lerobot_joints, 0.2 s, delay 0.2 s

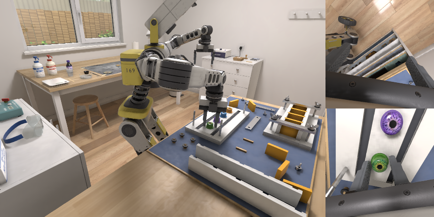R joints 111 66 -120 130 -90 77 -23, 330 -252 47, 0 0 -100, 99 -10 0, 37. L joints 113 81 -89 119 105 -109 -44, 330 350 200, 0 0 -100, 100 9 0, 110. Torso joints 371. Base. Camera 207 -981 452, -11 90 -42, 99 13 1
{"right_j1.pos": 111.3, "right_j2.pos": 66.5, "right_j3.pos": -120.4, "right_j4.pos": 130.0, "right_j5.pos": -90.3, "right_j6.pos": 76.6, "right_j7.pos": -22.8, "right_grip.pos": 34, "left_j1.pos": 113.3, "left_j2.pos": 80.6, "left_j3.pos": -89.4, "left_j4.pos": 118.9, "left_j5.pos": 105.4, "left_j6.pos": -108.7, "left_j7.pos": -43.9, "left_grip.pos": 100, "t1.pos": 370.9, "forward.pos": 0.0, "left.pos": 0.0, "turn_left.pos": 0.0}

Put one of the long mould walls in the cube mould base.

{"right_j1.pos": 118.5, "right_j2.pos": 72.0, "right_j3.pos": -114.8, "right_j4.pos": 128.5, "right_j5.pos": -81.7, "right_j6.pos": 86.8, "right_j7.pos": -34.1, "right_grip.pos": 26, "left_j1.pos": 113.3, "left_j2.pos": 80.6, "left_j3.pos": -89.4, "left_j4.pos": 118.9, "left_j5.pos": 105.4, "left_j6.pos": -108.7, "left_j7.pos": -43.9, "left_grip.pos": 100, "t1.pos": 371.0, "forward.pos": 0.0, "left.pos": 0.0, "turn_left.pos": 0.0}
